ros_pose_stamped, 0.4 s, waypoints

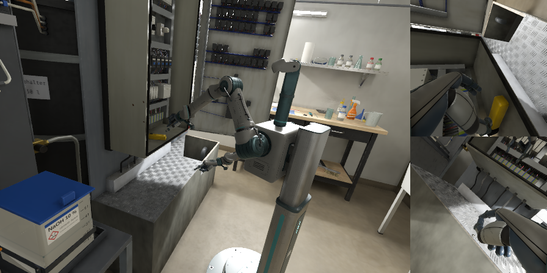R 550 -50 570, 31 33 -89, 60 66 45, 0, tips 33 78 94, 29 111 116, 5 29 74, -8 26 69, -19 28 64. L 684 179 910, 50 49 -72, -70 71 0, 60, tips 15 -10 122, 24 -85 123, 6 -85 123, -8 -31 78, -18 -32 70. Camera -351 972 1352, 63 -70 -34, -71 -69 12
right_pose: {position: {x: 0.5502, y: -0.0503, z: 0.5705}, orientation: {x: 0.353, y: 0.907, z: 0.215, w: 0.086}}
right_gripper: {position: 0.0000}
right_thumb: {thumb_x: 0.0331, thumb_y: 0.0783, thumb_z: 0.0945}
right_index: {index_x: 0.0287, index_y: 0.1105, index_z: 0.1158}
right_middle: {middle_x: 0.0054, middle_y: 0.0291, middle_z: 0.0744}
right_ring: {ring_x: -0.0079, ring_y: 0.0265, ring_z: 0.0692}
right_little: {little_x: -0.0189, little_y: 0.0284, little_z: 0.0642}
left_pose: {position: {x: 0.6845, y: 0.1792, z: 0.9097}, orientation: {x: -0.350, y: 0.858, z: 0.145, w: 0.348}}
left_gripper: {position: 0.0601}
left_thumb: {thumb_x: 0.0148, thumb_y: -0.0099, thumb_z: 0.1220}
left_index: {index_x: 0.0238, index_y: -0.0852, index_z: 0.1229}
left_middle: {middle_x: 0.0060, middle_y: -0.0850, middle_z: 0.1232}
left_ring: {ring_x: -0.0083, ring_y: -0.0312, ring_z: 0.0783}
left_little: {little_x: -0.0180, little_y: -0.0325, little_z: 0.0701}

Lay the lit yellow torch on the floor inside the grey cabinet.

right_pose: {position: {x: 0.5502, y: -0.0504, z: 0.5703}, orientation: {x: 0.353, y: 0.907, z: 0.214, w: 0.087}}
right_thumb: {thumb_x: 0.0328, thumb_y: 0.0783, thumb_z: 0.0944}
right_index: {index_x: 0.0285, index_y: 0.1104, index_z: 0.1154}
right_middle: {middle_x: 0.0054, middle_y: 0.0291, middle_z: 0.0745}
right_ring: {ring_x: -0.0080, ring_y: 0.0264, ring_z: 0.0686}
right_little: {little_x: -0.0185, little_y: 0.0286, little_z: 0.0644}
left_pose: {position: {x: 0.6264, y: 0.1417, z: 0.9371}, orientation: {x: -0.277, y: 0.885, z: 0.116, w: 0.357}}
left_gripper: {position: 0.0604}
left_thumb: {thumb_x: 0.0148, thumb_y: -0.0098, thumb_z: 0.1220}
left_index: {index_x: 0.0238, index_y: -0.0860, index_z: 0.1228}
left_middle: {middle_x: 0.0060, middle_y: -0.0849, middle_z: 0.1233}
left_ring: {ring_x: -0.0082, ring_y: -0.0308, ring_z: 0.0772}
left_little: {little_x: -0.0178, little_y: -0.0326, little_z: 0.0701}
